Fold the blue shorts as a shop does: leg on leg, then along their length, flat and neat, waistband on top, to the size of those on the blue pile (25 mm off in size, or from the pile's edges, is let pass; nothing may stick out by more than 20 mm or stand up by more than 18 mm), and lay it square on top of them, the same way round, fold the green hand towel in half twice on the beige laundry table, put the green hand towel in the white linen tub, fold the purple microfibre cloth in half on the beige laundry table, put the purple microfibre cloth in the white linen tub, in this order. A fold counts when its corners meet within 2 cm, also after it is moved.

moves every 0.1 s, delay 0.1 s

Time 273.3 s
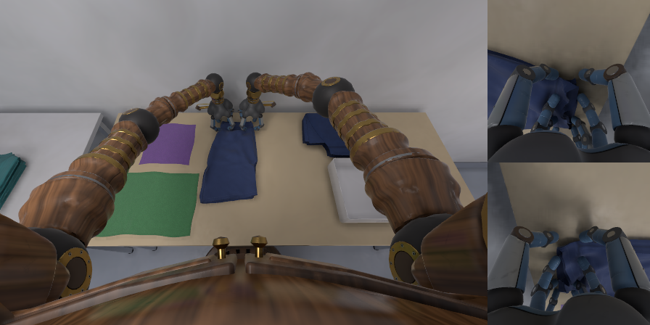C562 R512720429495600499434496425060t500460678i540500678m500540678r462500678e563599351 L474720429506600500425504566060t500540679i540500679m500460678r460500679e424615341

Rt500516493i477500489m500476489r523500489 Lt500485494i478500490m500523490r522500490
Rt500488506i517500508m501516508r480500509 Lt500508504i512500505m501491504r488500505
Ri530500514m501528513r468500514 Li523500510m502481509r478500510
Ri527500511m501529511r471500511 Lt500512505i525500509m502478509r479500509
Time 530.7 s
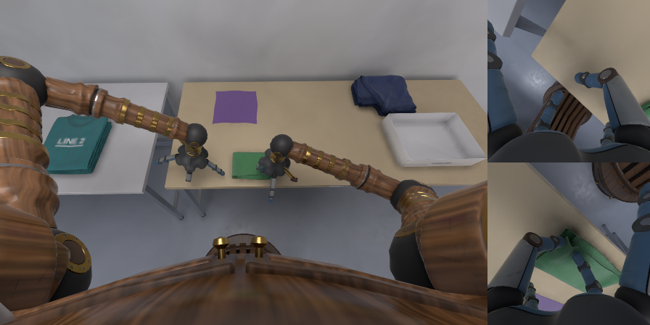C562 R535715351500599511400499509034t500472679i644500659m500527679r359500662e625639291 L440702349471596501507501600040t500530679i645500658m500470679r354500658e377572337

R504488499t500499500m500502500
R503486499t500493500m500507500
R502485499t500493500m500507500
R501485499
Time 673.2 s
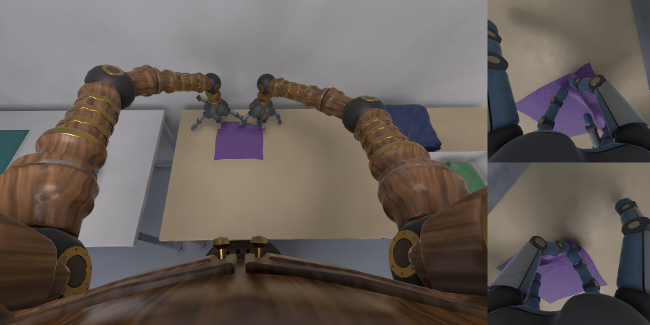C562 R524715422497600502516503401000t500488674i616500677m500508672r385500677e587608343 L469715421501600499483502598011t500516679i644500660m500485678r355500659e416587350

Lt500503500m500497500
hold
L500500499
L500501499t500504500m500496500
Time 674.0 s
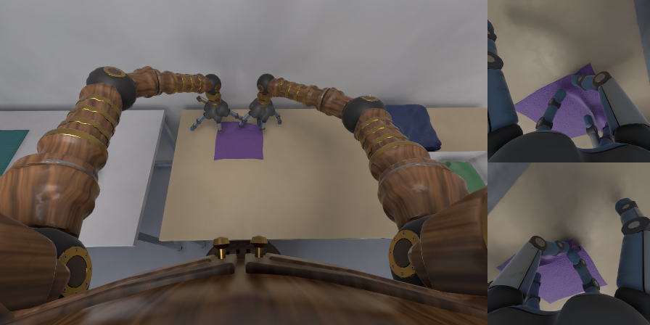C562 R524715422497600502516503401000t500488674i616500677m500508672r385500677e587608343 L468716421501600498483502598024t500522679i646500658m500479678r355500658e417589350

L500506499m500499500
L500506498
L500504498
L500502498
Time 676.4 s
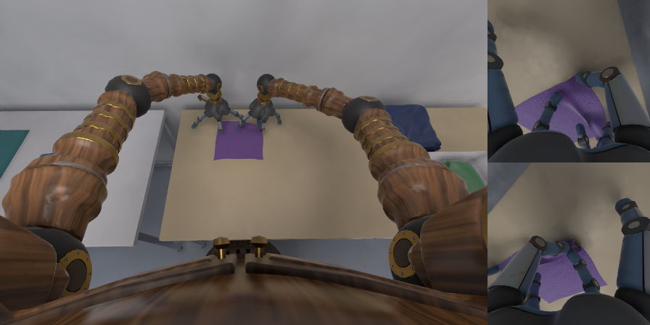C562 R524715422497600502516503401000t500488674i616500677m500508672r385500677e587608343 L468720427501600499482501598046t500532678i646500658m500466679r355500658e424594349

Lt500501501m500502500
Lt500497499i498500502m500507497r501500500
Lt500492497i493500506m500515494r504500503
Lt500488495i492500506m500519491r507500506
L500500497i492500506m500513494r507500505
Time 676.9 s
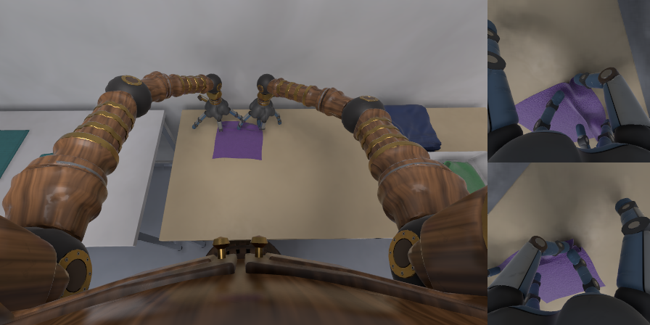C562 R524716422497600502516503401000t500488674i616500677m500508672r385500677e587608343 L468720427501600499482501598029t500526676i642500661m500477675r361500664e424594349

Lt500498500i492500506m500503500r506500504
Li492500505m500497503r505500504
Lt500503503i492500505m500495504r508500505
Lt500507504i513500490m500489506r486500489
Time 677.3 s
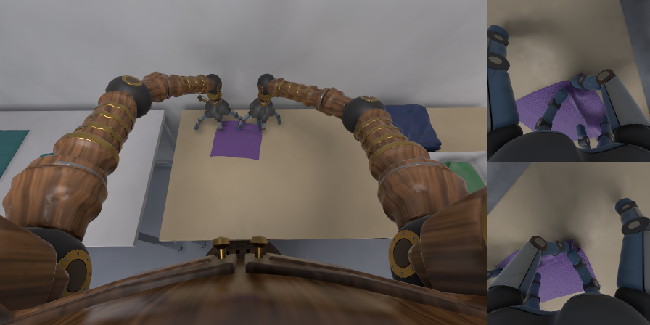C562 R524715422497600502516503401000t500488674i616500677m500508672r385500677e587608343 L468721427501600499483501598019t500521674i631500669m500483673r368500669e424595349

Lt500504502i515500490m500496503r486500489
Lt500499500i506500496m500504499r493500495
Lt500493497i494500505m500513493r503500502
Lt500491496i492500506m500515492r508500506
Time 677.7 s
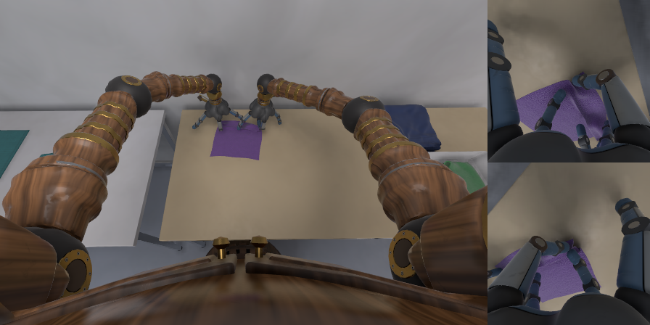C562 R524715422497600502516503401000t500488674i616500677m500508672r385500677e587608343 L468720427501600499483501598022t500522676i640500663m500480676r359500662e424594349

Li495500504m500510495r508500506
Lt500496499i497500502m500506498r508500506
Lt500511506i514500488m500485509r489500491
Lt500506504i513500489m500491506r490500492
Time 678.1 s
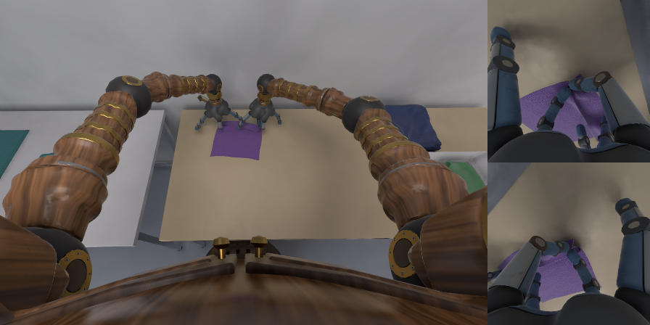C562 R524715422497600502516503401000t500488674i616500677m500508672r385500677e587608343 L468721427501600499483501598003t500515673i630500670m500492670r368500669e424595349

Lt500506505i514500488m500489507r488500490
Lt500500502i509500492m500500501r496500496
Lt500494498i504500497m500509496r504500503
Lt500494498i498500502m500511495r508500506
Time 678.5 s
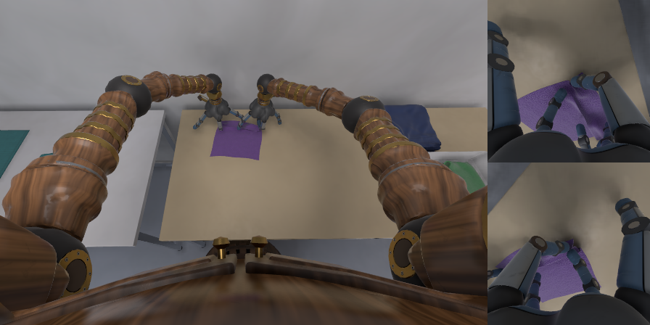C562 R524715422497600502516503401000t500488674i616500677m500508672r385500677e587608343 L468720427501600499483501598017t500519677i640500663m500482677r356500659e424594349

Lt500493497i494500504m500512494r508500506
Lt500494497i492500506m500509495r508500506
Lt500494497i493500505m500508495r508500505
Li492500505r508500505
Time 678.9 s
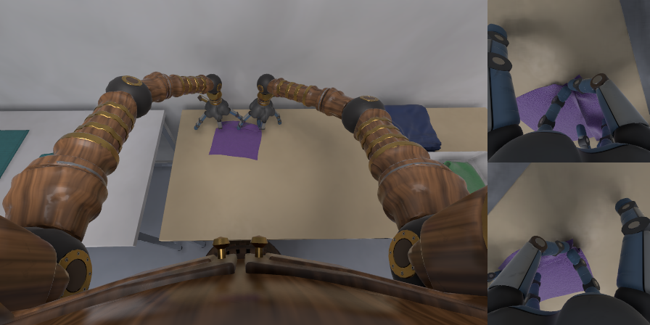C562 R524715422497600502516503401000t500488674i616500677m500508672r385500677e587608343 L468721427501600499483501598000t500511674i634500668m500494671r366500667e424595349

Lm500506497r508500505
Li495500503r508500505
Li494500503m500507497r509500505
Lt500495497m500507496r509500504
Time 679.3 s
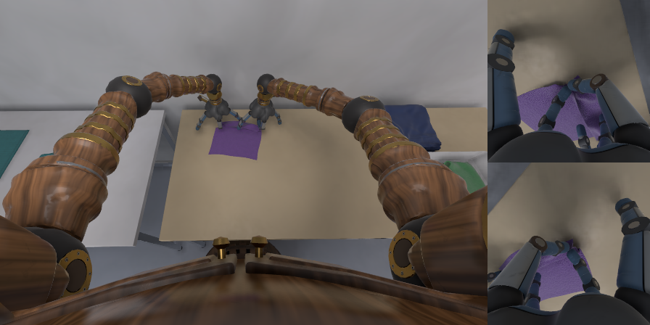C562 R524715422497600502516503401000t500488674i616500677m500508672r385500677e587608343 L468721427501600499483501598000t500511674i626500673m500494672r376500673e424595349

Li495500502r507500503
Lt500494497i495500502r504500502
Li495500502
L500498498i496500502m500507496
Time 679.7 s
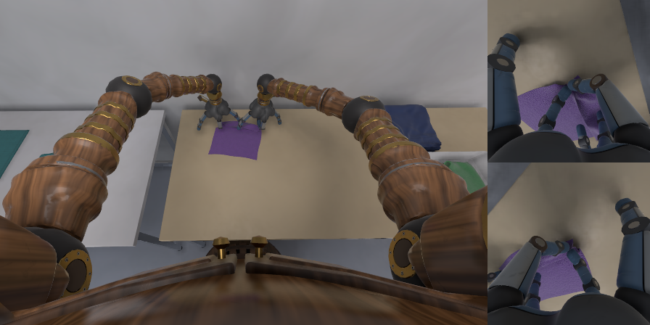C562 R524715422497600502516503401000t500488674i616500677m500508672r385500677e587608343 L468721427501600499483501598000t500511674i619500676m500494672r384500677e424595349

hold
hold
Lt500494497m500508495
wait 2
Lt500494496
hold
L499498498
hold
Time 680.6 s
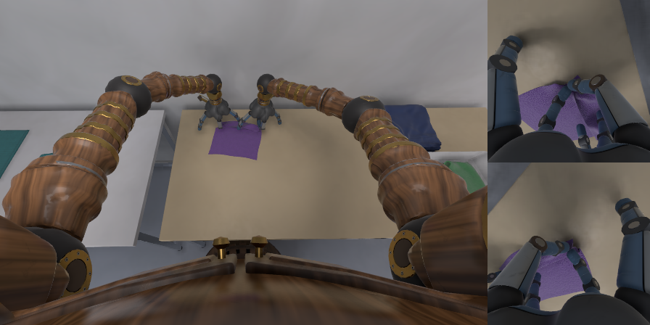C562 R524715422497600502516503401000t500488674i616500677m500508672r385500677e587608343 L468720427501600499483501598000t500511675i615500677m500494672r384500677e424594349

hold
hold
L500497499
L500496499
L500494498
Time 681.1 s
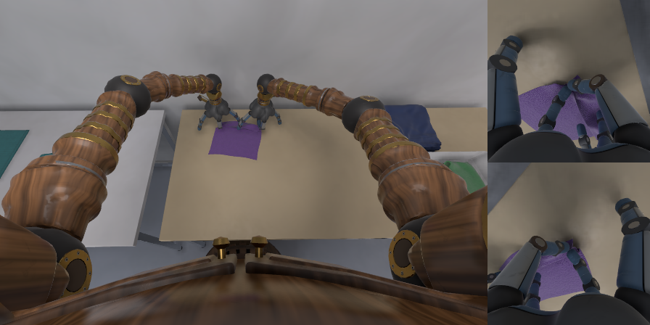C562 R524715422497600502516503401000t500488674i616500677m500508672r385500677e587608343 L468720427501600499483501598000t500511675i615500677m500494672r384500677e424594349

L499493496
L499492495
L500492494
L501492494
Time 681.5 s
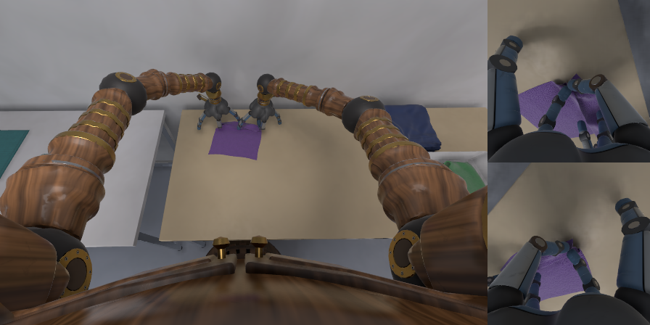C562 R524715422497600502516503401000t500488674i616500677m500508672r385500677e587608343 L468718426501600499482501598000t500511675i615500677m500494672r384500677e421592349

L500493494
hold
hold
hold
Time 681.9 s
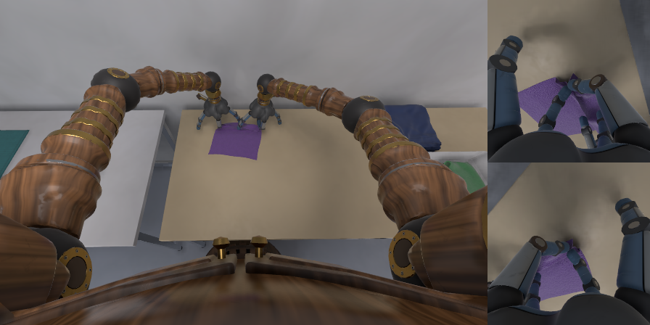C562 R524715422497600502516503401000t500488674i616500677m500508672r385500677e587608343 L468715424501600499483501598000t500511675i615500677m500494672r384500677e418589350

hold
R500496498501500500500 L500496498502500501500
R500493496502501500500 L499494498504501501500
R500492495502501501500 L497492498504501501500
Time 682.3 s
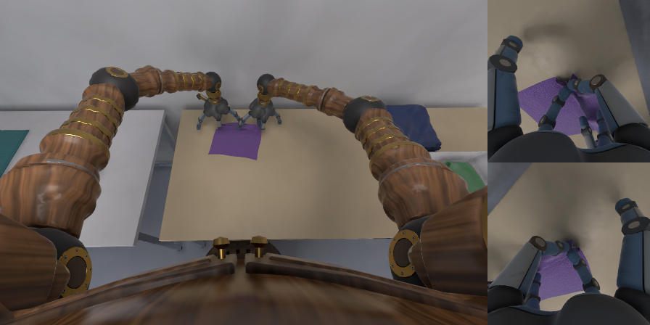C562 R524715422497600503516504401000t500488674i616500677m500508672r385500677e587608342 L468715424500600501483499598000t500511675i615500677m500494672r384500677e418589350

R499492495502501501500 L496491498504501500500
R499491495503502500500 L496491498503501500500
R499491494503502500500 L496491499503502500500e497492501
R499491494503501501500 L497491499504502500500
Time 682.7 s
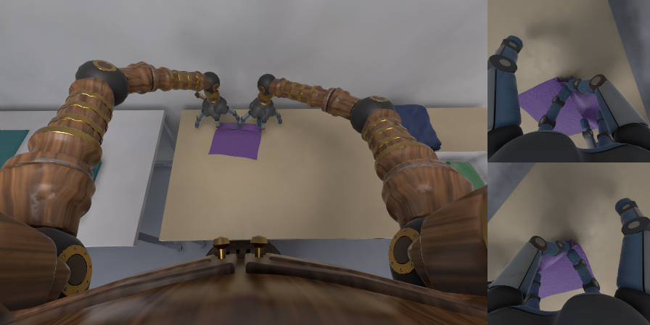C562 R524711421497600508513508401000t500488674i616500677m500508672r385500677e592607341 L467711424500600506485494599000t500510675i615500677m500494672r384500677e413584350

R500491493504501501500 L497491498504501501500
R499491492504502501500 L497490497504501501500
R498491490504502501500 L496490495504502500500e488499497
R498491489504502500500 L495491493505502500500e485501496
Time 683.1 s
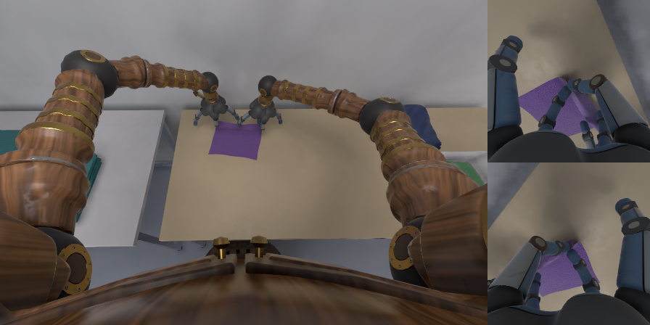C562 R523707418495599513510514402000t500488674i616500677m500508672r385500677e598606339 L465708424499599513487487598000t500510675i615500677m500494672r384500677e409578350

R498492488504502500500 L495492490505502500500e484498495
R497492486504502501500 L497491488505502500500e488494497
R498493485505502501500 L496493487505502501500e488493496
R498493485505502501500 L496494486505502501500e487496495
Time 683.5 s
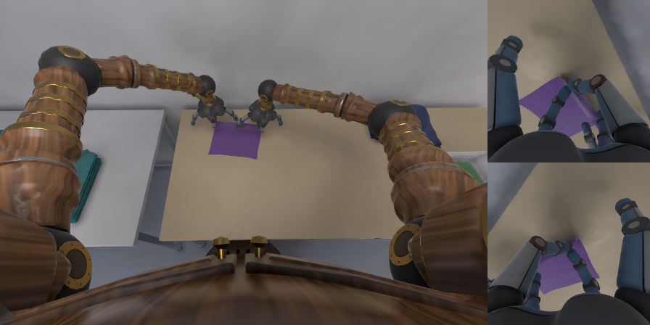C562 R522704413495598520507521402000t500488674i616500677m500508672r385500677e605606337 L464704420499598520490480597000t500510675i615500677m500494672r384500677e402575348

R499495485505503500500 L497495485505502500500e484501493
R498496485505503500500 L497496485505502500500e482506491
R497496484505502501500 L496497484505502500500
R497497483505502501500 L497499484505502500500
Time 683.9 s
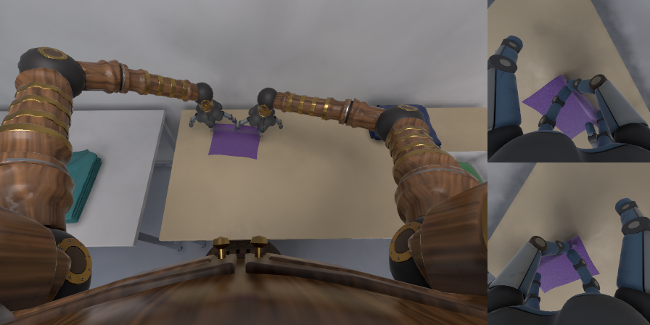C562 R521702407496596529503529404000t500488674i616500677m500508672r385500677e609608333 L462702415500596528493472596000t500510675i615500677m500494672r384500677e394573345

R498499483505502500500 L498500485506502500500
R498500483505501500500 L498502484506502500500
R498502483505501500500e504505495 L497503484505501500500
R498503484504501500500 L497504485504500500500
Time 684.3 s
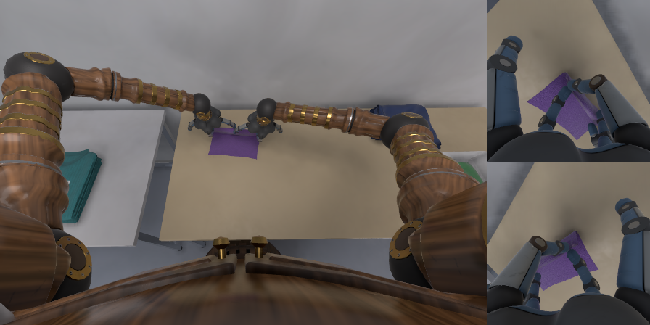C562 R520702400496593536501536407000t500488674i616500677m500508672r385500677e613611330 L460703408501593536496464593000t500510675i615500677m500494672r384500677e387574343

R498503485 L498504486
R498504486499499500500 L498504488499500500500
R499506487497499500500 L498505488498500500500
R499507487497500500500 L499507489497500500500
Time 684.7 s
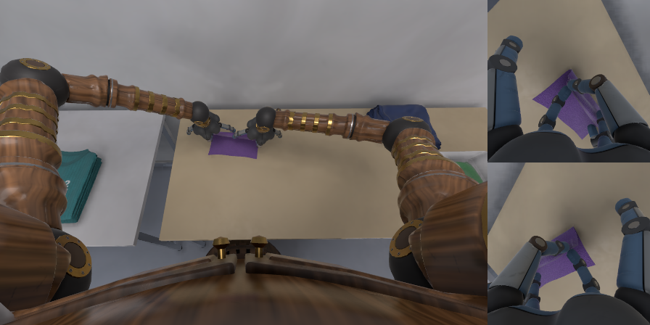C562 R519704394496593538501538407000t500488674i616500677m500508672r385500677e615613328 L460705403501593538496462593000t500510675i615500677m500494672r384500677e384576340

R499507488497500500500 L499508489497500500500
R499507489496500500500 L499507490497500500500
R498507490496500500500 L499507490497500499500
R498508490497500500500 L498507491497500499500
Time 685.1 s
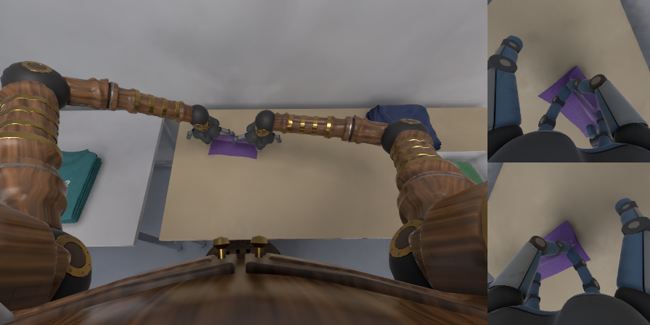C562 R518707389496594533501533405000t500488674i616500677m500508672r385500677e614614327 L459708399501594534496466594000t500510675i615500677m500494672r384500677e383578340

R499508491498500500500 L498507492497500500500
R499507492498500500500 L499507493498500500500
R500507493497500500500 L500507493498500500500
R500507493497500500500 L499506494498500500500
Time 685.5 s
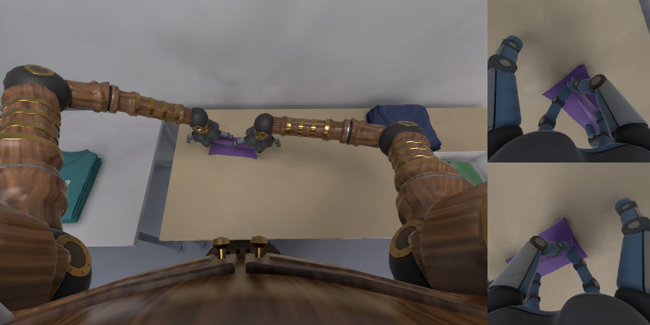C562 R518711386496596529501529404000t500488674i616500677m500508672r385500677e614616326 L458712396502595530496470595000t500510675i615500677m500494672r384500677e383579340

R499507494498500500500 L499506495498500500500
R499506495498500500500 L499506495498500500500
R499505495 L500505495498500500500e500509498
R500505496499500500500 L500505496e497514495
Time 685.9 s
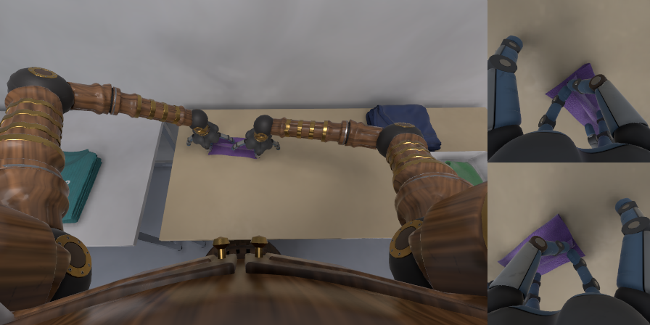C562 R517714384496597525501526403000t500488674i616500677m500508672r385500677e613617326 L458715394502596527496473596000t500510675i615500677m500494672r384500677e384581339

R500505496499500500500 L500504496499500499500e497514495
Le499509497
hold
hold
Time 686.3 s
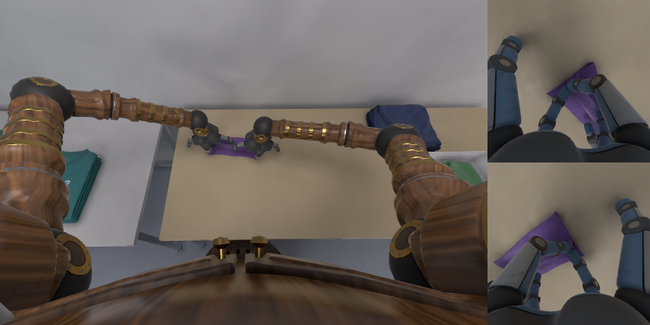C562 R517716383496597524501525403000t500488674i616500677m500508672r385500677e612618326 L458716393503597525495475597000t500510675i615500677m500494672r384500677e382585337

L500500499
hold
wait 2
L500499500
hold
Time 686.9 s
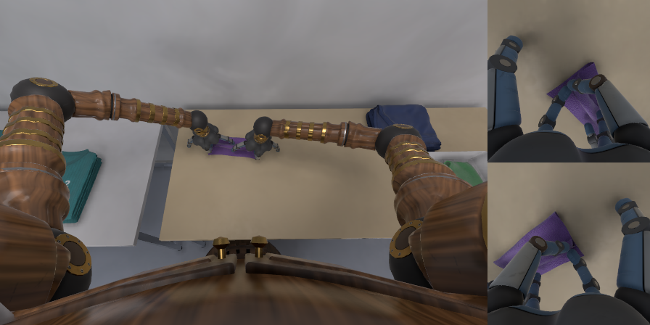C562 R517716383496597524501524403000t500488674i616500677m500508672r385500677e612618326 L458717393503597525495475597000t500510675i615500677m500494672r384500677e382586337

hold
hold
R500500500499500500500 L500500499499500501500
R500500500498499500500
R500500499498499500500 L500500499498500500500
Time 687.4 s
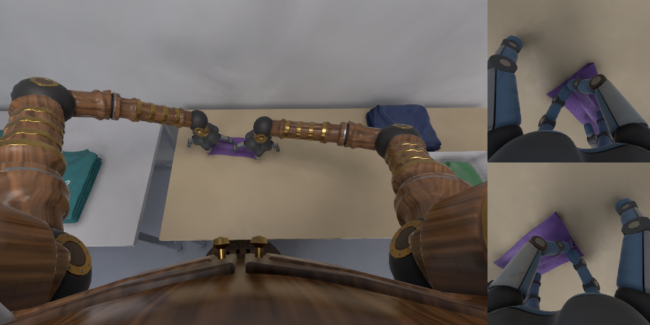C562 R517716383496597524501524403000t500488674i616500677m500508672r385500677e612618326 L458717393502597525496475597000t500510675i615500677m500494672r384500677e382585338

R500500499498500499500 L500500499497500500500t500494497m500508495
R500500500498500499500 Lt500497499i508500496m500504498r492500496
R501500500497500500500 L500500499498500500500t500504502i517500491m500493503r480500489
R501500500497500500500t500502499i508500496m500497499r492500496 L500500499497500500500t500509504i521500487m500487506r478500487
